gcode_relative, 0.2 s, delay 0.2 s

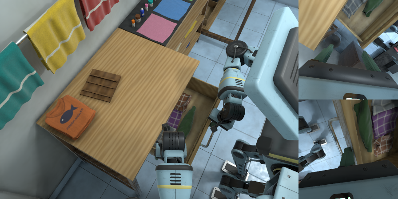R 339 -28 749, 22 0 -97, 97 -5 22, 0. L 447 260 890, 1 -1 -100, -88 -48 0, 90. Base. Camera 393 494 1811, 25 -41 -88, -87 -49 -2

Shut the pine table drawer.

T1 G91 G1 X19.8 Y0.0 Z-1.4 A0.0 B-3.4 C0.1 S0.2
